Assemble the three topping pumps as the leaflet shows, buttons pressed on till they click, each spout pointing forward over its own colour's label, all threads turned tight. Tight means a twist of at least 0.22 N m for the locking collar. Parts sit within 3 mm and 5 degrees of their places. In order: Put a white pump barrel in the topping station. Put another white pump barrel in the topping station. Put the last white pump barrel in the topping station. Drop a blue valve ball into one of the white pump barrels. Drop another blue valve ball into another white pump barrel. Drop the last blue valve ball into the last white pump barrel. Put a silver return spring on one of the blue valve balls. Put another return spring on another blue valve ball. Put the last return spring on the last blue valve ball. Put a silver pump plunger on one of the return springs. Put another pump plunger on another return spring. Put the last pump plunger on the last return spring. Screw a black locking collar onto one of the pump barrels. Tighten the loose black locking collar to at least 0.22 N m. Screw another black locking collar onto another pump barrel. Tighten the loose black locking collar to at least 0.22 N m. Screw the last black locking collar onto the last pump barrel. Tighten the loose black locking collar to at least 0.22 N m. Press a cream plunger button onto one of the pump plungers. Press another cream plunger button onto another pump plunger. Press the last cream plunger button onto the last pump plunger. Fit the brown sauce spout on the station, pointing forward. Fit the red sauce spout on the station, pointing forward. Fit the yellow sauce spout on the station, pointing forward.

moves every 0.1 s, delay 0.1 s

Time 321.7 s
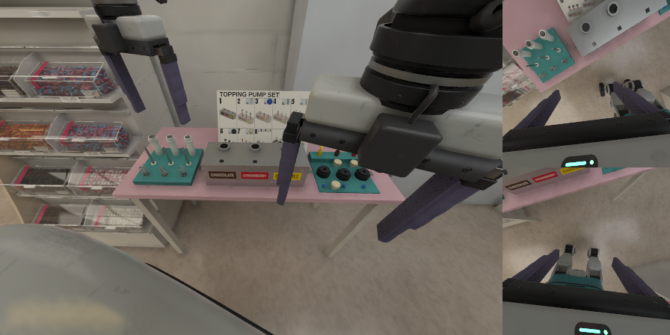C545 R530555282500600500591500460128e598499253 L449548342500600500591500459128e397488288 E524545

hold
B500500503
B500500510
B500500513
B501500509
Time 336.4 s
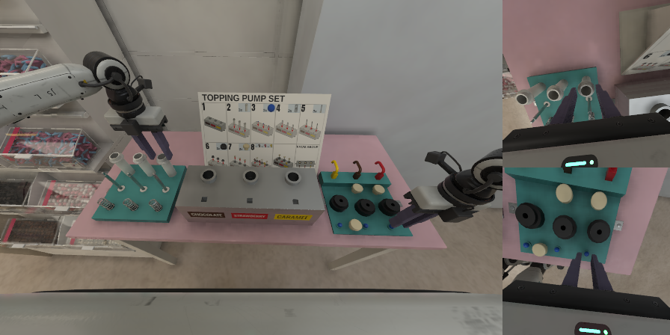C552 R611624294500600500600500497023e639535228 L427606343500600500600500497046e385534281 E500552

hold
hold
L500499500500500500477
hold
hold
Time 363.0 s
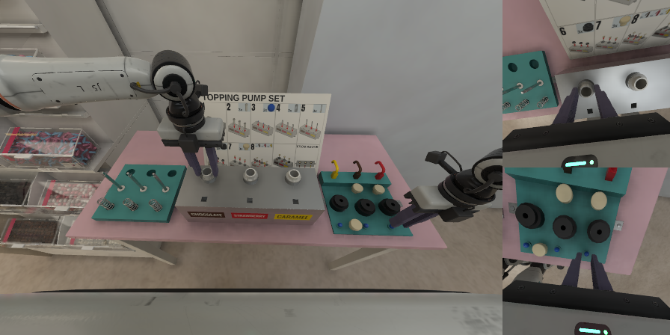C552 R611623294500600500600500497023e639535228 L470598322500600500600500496040e401524293 E500552

hold
R500508501
R501516501
R501518501
R500514501
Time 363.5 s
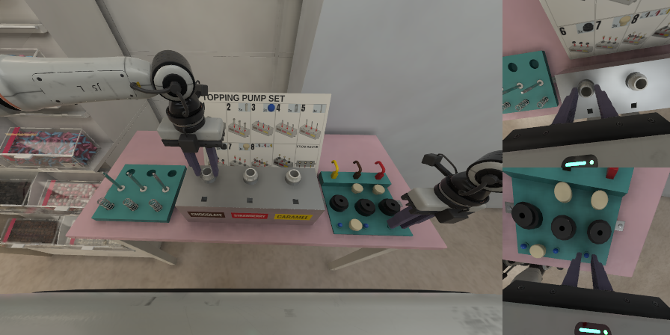C552 R611627294500600500600500497023e639535229 L470598322500600500600500496040e401524293 E500552

R500508500
hold
hold
hold
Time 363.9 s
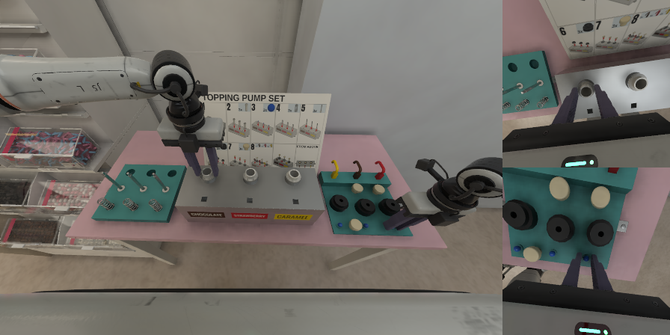C552 R611631294500600500600500497023e639536231 L470598322500600500600500496040e401524293 E500552

hold
R500500500500501500486
hold
hold
hold
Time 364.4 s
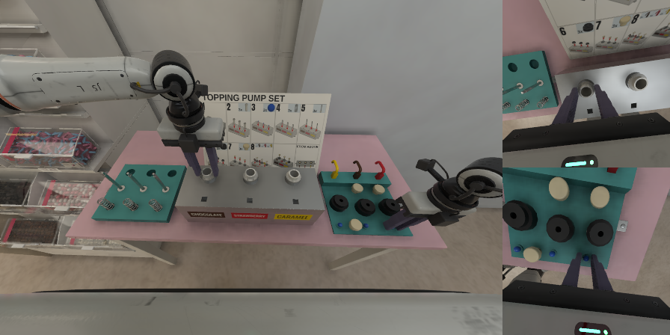C552 R611631294500600500600500496023e639536231 L470598322500600500600500496040e401524293 E500552

hold
hold
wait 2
R500486500 L500489500
R498472501 L498478500
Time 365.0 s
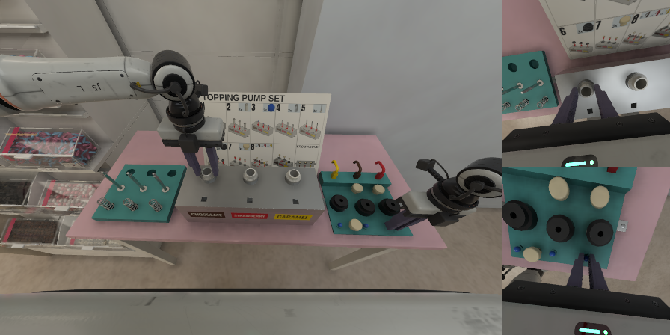C552 R611630294500600500600500496013e639536230 L470598322500600500600500496040e401524293 E500552

R488466502 L488477499500499500500
R476467504 L475483497
R465470507 L462494494500499500500
R457474509e498498530 L453502493500498500500
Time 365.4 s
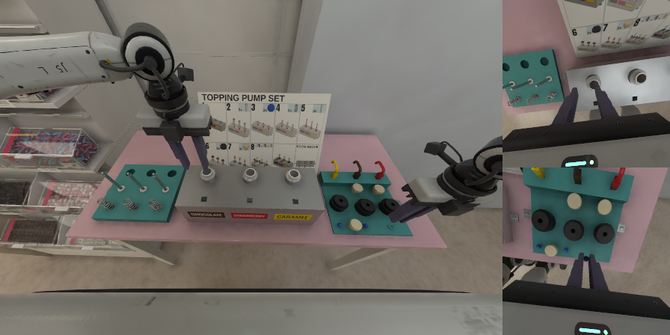C552 R604616296500600500600500496013e639535230 L462589321500600500600500497040e396521289 E500552

R454477509 L450507492
R452479509500499500500 L450509493500499500500
R452479509 L450510492500499501500
R453479509 L450510492499498501500
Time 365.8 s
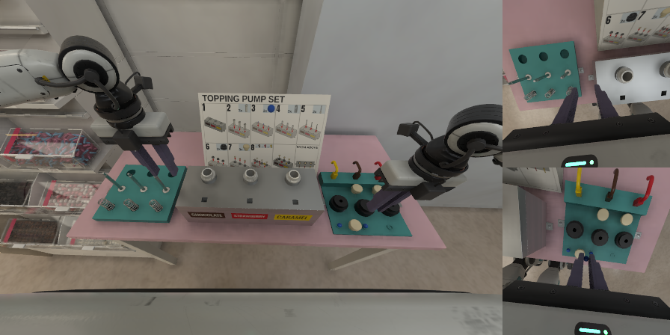C552 R583606300501600500600499497013e637535245 L440593318501600501600499500040e381525275 E500552

R453480510 L450510493
R452481510 L450509493500499500500
R451482510e473472544 L449510493500499501500
R451483510e469471542 L450511492500498501500
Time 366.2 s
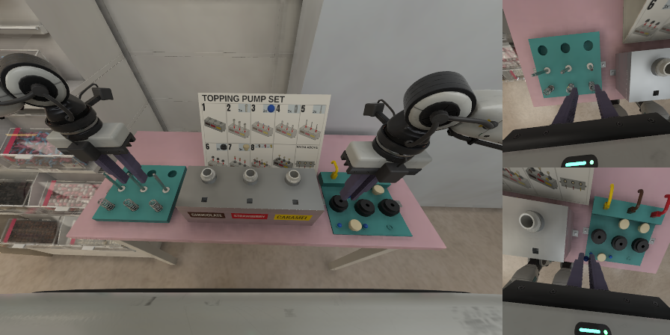C552 R562597304500600500600500497013e629534265 L418597315501600500600499502040e370529259 E500552

R451485510e465484540 L451513492
R449490509e462490538 L452515493500499500500
R449493511 L454519494500499501500
R449496511 L458523494500498501500
